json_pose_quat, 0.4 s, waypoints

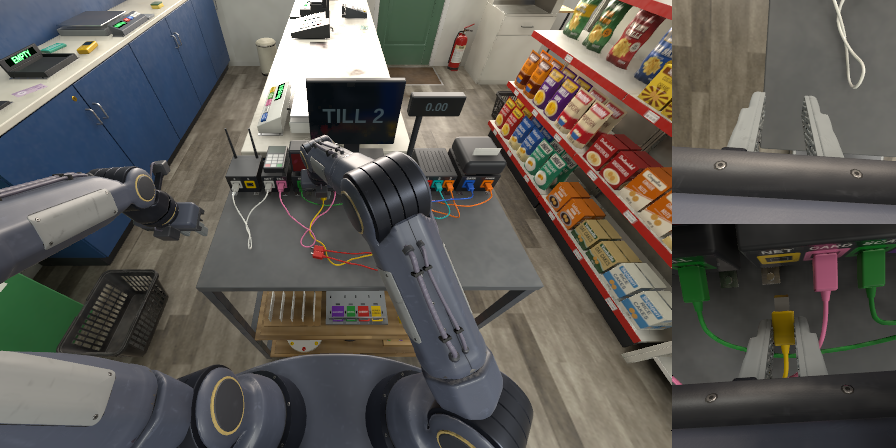R 619 39 927, 34 0 -94, 1 -100 1, 17. L 419 336 1010, 34 0 -94, 0 -100 0, 31. Base. Head 0 52. Camera 48 2 1507, 62 0 -79, 0 -100 0
{"right": {"position": [0.619, 0.039, 0.927], "rotation": [0.002, 0.985, 0.004, 0.171], "gripper": 0.017}, "left": {"position": [0.419, 0.336, 1.010], "rotation": [0.001, 0.985, 0.002, 0.174], "gripper": 0.031}, "base": [0.000, 0.000, 0.000], "head": [-0.002, 0.902]}

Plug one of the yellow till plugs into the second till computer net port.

{"right": {"position": [0.627, 0.038, 0.926], "gripper": 0.000}, "head": [-0.003, 0.899]}
